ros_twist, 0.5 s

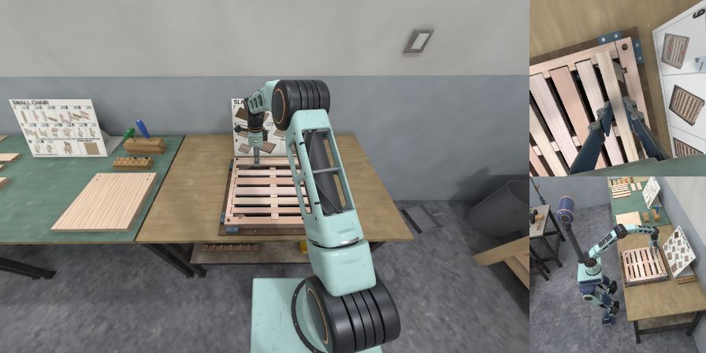R 633 172 86, 1 -1 -100, 100 1 1, 25. Base. Head 0 49. Camera -2 135 688, 66 0 -75, 0 -100 0

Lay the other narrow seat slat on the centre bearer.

twist: {linear: {x: 0.002, y: -0.006, z: -0.023}, angular: {x: -0.03, y: 0.40, z: -0.01}}
gripper: {position: 0.016}
cmd_vel: {linear: {x: 0.000, y: 0.000}, angular: {z: 0.000}}
head: {pan: 0.00, tilt: 0.00}
